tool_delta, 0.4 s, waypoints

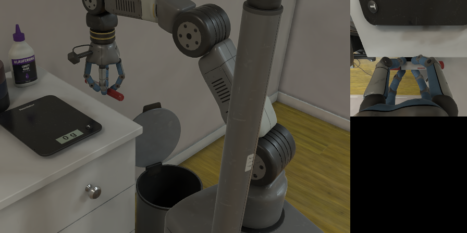R -150 526 961, 0 100 -1, -5 1 100, 20, tips 0 -16 123, 17 0 123, 0 18 123, -19 0 122. Camera 1408, 3 53 85, 100 -5 0

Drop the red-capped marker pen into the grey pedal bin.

R409599525500500500485t500511495i485500492m500484491r514500493
